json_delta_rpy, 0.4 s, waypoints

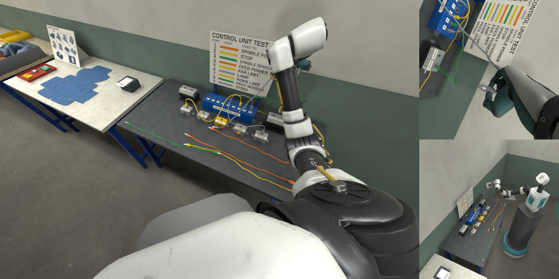R 464 -549 437, -7 -84 -54, 97 8 -25, 2, tips 17 35 105, 18 59 107, 7 45 62, -10 43 56, -22 42 51. Base. Head -18 55. Camera 61 -28 730, 54 -18 -82, -32 -95 0

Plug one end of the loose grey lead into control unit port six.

{"arm": {"position": {"x": 5.4, "y": 9.7, "z": 56.7}, "rotation": {"roll": 3.4, "pitch": -14.9, "yaw": -8.4}, "grip": 0.00, "thumb": {"thumb_x": 3.4, "thumb_y": 22.8, "thumb_z": -14.3}, "index": {"index_x": 5.0, "index_y": -23.0, "index_z": -15.8}, "middle": {"middle_x": 0.0, "middle_y": 0.3, "middle_z": -0.1}, "ring": {"ring_x": 0.0, "ring_y": -0.1, "ring_z": -0.3}, "little": {"little_x": 0.4, "little_y": 0.0, "little_z": 0.2}}, "base": {"forward": -0.1, "left": 0.1, "turn_left": 0.1}, "head": {"pan": -0.1, "tilt": 0.0}}
